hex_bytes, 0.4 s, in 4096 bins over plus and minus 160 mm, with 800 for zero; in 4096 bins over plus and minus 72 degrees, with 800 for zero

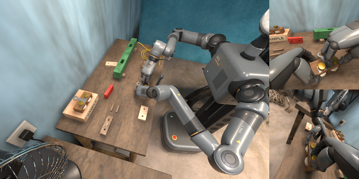R 127 619 578, 1 100 1, -58 1 -82, 14, tips 16 32 123, 25 60 124, 6 65 125, -13 41 61. L 102 646 509, 23 82 52, 97 -14 -21, 43, tips 17 -17 123, 26 -77 125, 6 -77 125, -14 -43 56. Base. Camera 674, 5 78 62, 100 -6 0

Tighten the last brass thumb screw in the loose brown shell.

7FA812800803804D16FE87F276783E80D83D81C80085481F7FF8017FE800800800800800800B58800800800800800800800800800800800800800800800
